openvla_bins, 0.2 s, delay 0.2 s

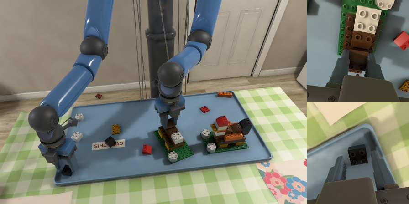R -302 222 698, 2 79 62, -98 -9 15, 46. L 60 77 753, 4 72 69, -92 30 -26, 30. Base. Camera 674, -4 -72 -69

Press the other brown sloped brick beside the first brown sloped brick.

127 131 131 128 128 128 126 128 131 131 128 128 128 0 128 128 128
